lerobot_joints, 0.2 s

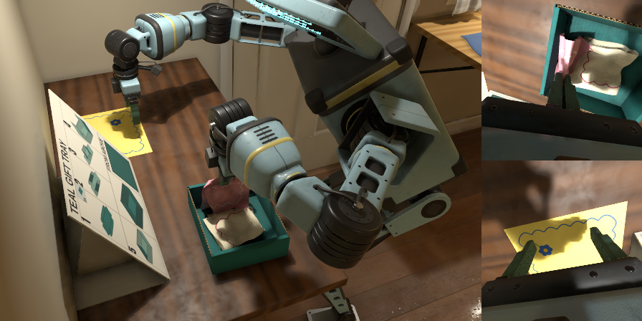R joints 133 14 -93 53 96 -92 22, 675 -132 63, 1 0 -100, -29 96 0, 91. L joints 145 64 -93 127 108 -83 78, 428 230 109, 6 -23 -97, -24 94 -23, 2. Torso joints 262. Base. Camera 473 998 823, -8 -76 -65, -100 9 2
{"right_j1.pos": 132.6, "right_j2.pos": 13.7, "right_j3.pos": -93.5, "right_j4.pos": 52.6, "right_j5.pos": 96.2, "right_j6.pos": -92.2, "right_j7.pos": 21.8, "right_grip.pos": 82, "left_j1.pos": 144.6, "left_j2.pos": 63.6, "left_j3.pos": -93.3, "left_j4.pos": 126.7, "left_j5.pos": 107.6, "left_j6.pos": -82.6, "left_j7.pos": 77.6, "left_grip.pos": 2, "t1.pos": 261.7, "forward.pos": 0.0, "left.pos": 0.0, "turn_left.pos": 0.0}

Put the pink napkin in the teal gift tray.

{"right_j1.pos": 132.6, "right_j2.pos": 13.6, "right_j3.pos": -93.5, "right_j4.pos": 52.6, "right_j5.pos": 96.2, "right_j6.pos": -92.2, "right_j7.pos": 21.8, "right_grip.pos": 82, "left_j1.pos": 143.3, "left_j2.pos": 66.9, "left_j3.pos": -93.1, "left_j4.pos": 127.6, "left_j5.pos": 107.4, "left_j6.pos": -81.0, "left_j7.pos": 75.1, "left_grip.pos": 1, "t1.pos": 261.6, "forward.pos": -0.1, "left.pos": 0.1, "turn_left.pos": 0.0}
